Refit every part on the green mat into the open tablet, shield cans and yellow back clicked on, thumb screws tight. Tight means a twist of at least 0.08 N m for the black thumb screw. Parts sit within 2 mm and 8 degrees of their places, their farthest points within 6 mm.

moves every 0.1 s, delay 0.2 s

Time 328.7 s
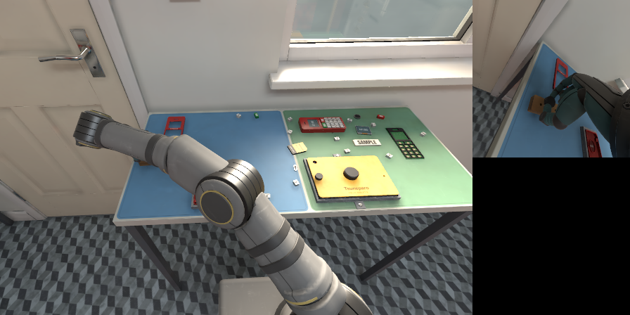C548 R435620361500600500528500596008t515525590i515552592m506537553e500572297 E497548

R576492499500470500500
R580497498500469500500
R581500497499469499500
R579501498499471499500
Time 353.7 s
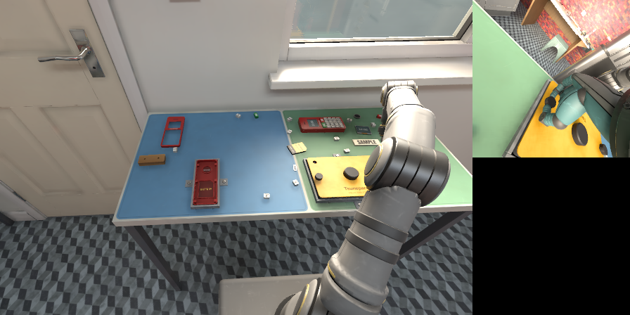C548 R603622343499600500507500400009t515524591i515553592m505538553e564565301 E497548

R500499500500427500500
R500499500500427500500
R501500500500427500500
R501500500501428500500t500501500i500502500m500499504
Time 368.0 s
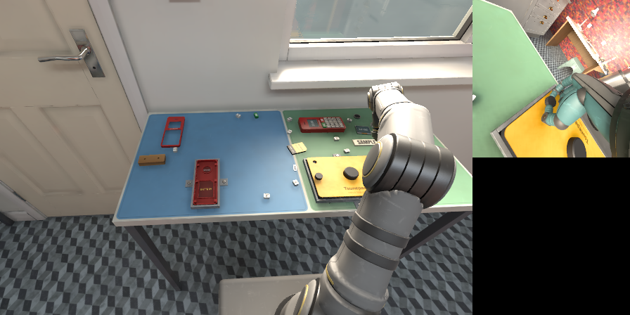C548 R603623343500600500531500405006t511526590i515551591m506538553e560559297 E497548

hold
Rt508516492
hold
Rt504508497i501492497
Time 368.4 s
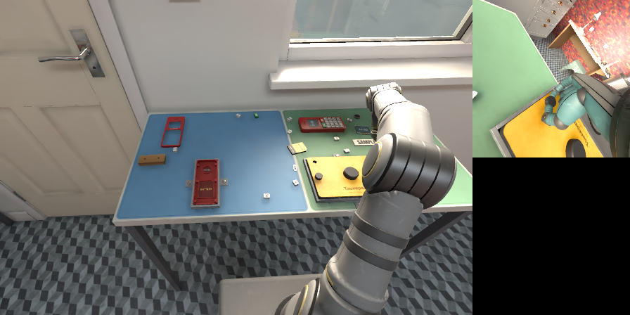C548 R603623343500600500537500407006t512526590i515551591m506538553e559559297 E497548

Rt499500500i500499500
Rt499499500i500501500
Rt500499499i500502499
Rt501498499i500502499
Rt500497500i499502500
Rt501491500i499509500m500499503
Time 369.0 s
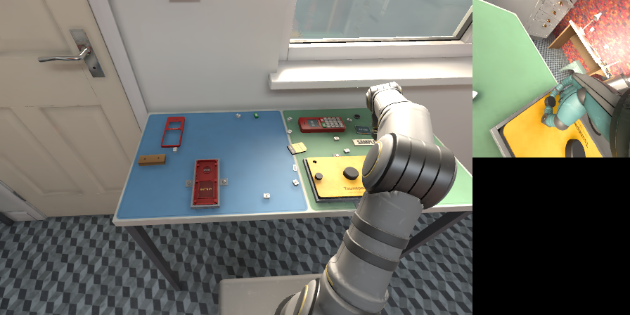C548 R603623343500600500537500407009t511524591i515553592m506538553e559558297 E497548

Rt499488501i498513500m500500505
Rm500500505
Rt500495500m500500505
Rm500499504
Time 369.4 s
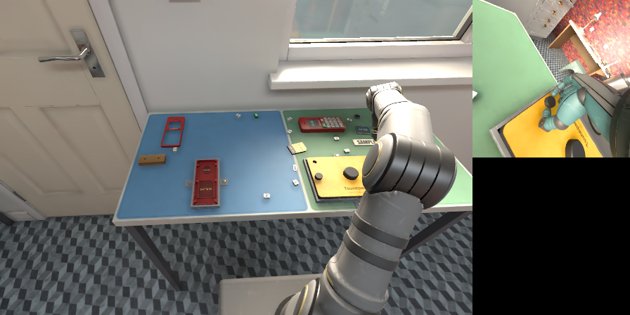C548 R603623343500600500537500407021t512516591i514562591m506537556e559558297 E497548

Rt502500499m500499503
hold
R500499500t501500500m500500501
R500497500
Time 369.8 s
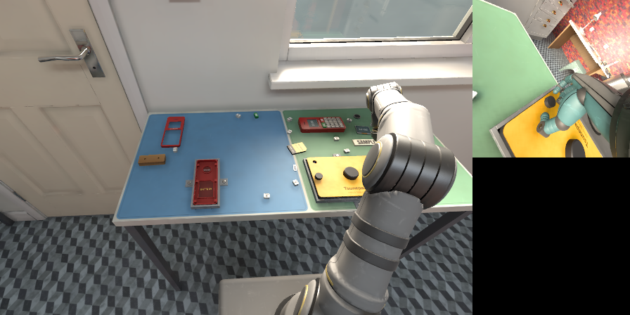C548 R603623343500600500537500407029t512511591i513567591m506537561e559558297 E497548

R500495500
R500493500
R500492500
R500487500
R500480500500498500500
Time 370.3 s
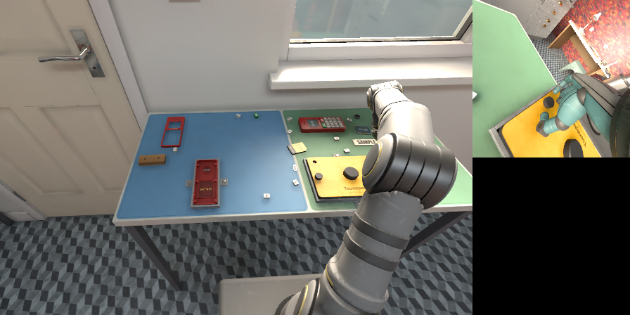C548 R603621343500600500537500407028t513511591i513567591m506537562e559558297 E497548

R500471498500493500500
R501463496500485500500
R501464493500477500500
R501473491500469500500
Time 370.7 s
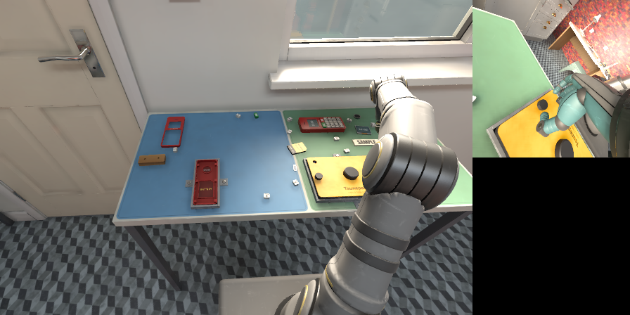C548 R603617343500600500538500407028t513511591i513567591m506537562e558557295 E497548

R500484490500465499500
R500492490500463499500
R500497491500466499500
R501500492500471500500
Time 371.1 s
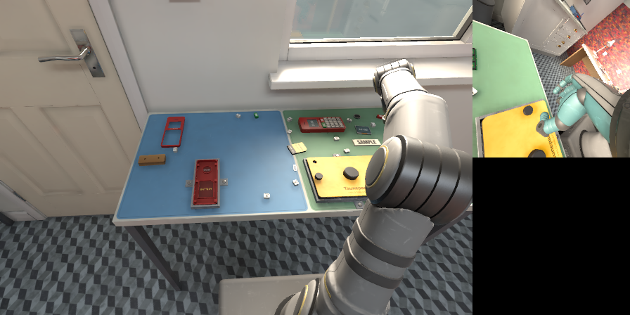C548 R603606340499600501566501425028t513511591i513567591m506537562e553550286 E497548

R501502494500477500500
R500503496500484500500
R500503498500491500500
R500502499500496500500
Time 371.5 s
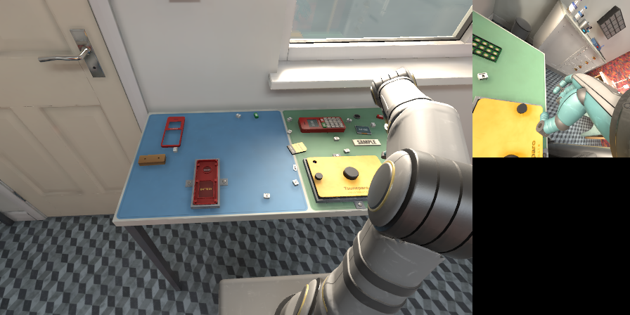C548 R603605337500600501588500453028t513511591i513567591m506537562e548545276 E497548

hold
hold
R500499501
hold
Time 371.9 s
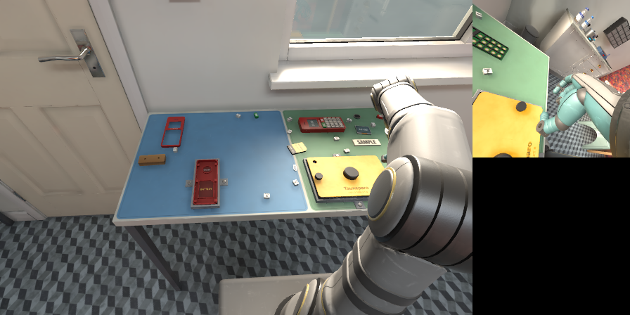C548 R603606337500600500592500460028t513511591i513567591m506537562e546545274 E497548

hold
hold
hold
hold
hold
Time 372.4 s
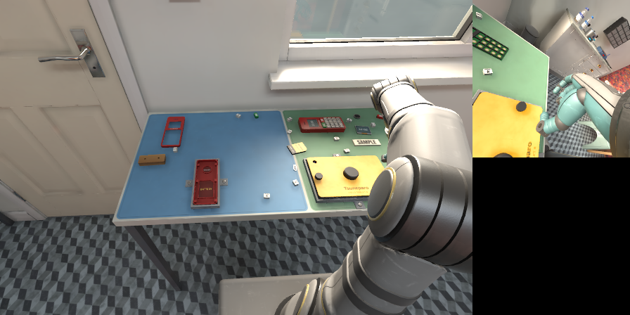C548 R603606337500600500592500460028t513511591i513567591m506537562e546545274 E497548

hold
hold
hold
hold
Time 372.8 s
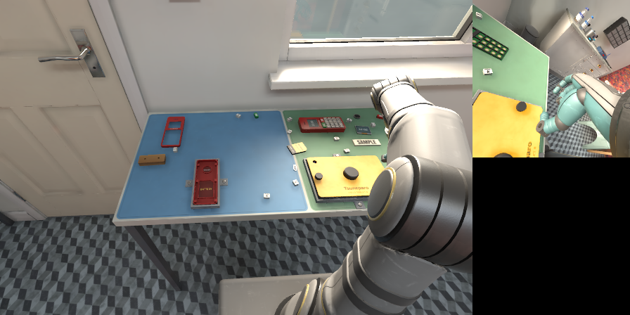C548 R603606337500600500592500460028t513511591i513567591m506537562e546545274 E497548

done
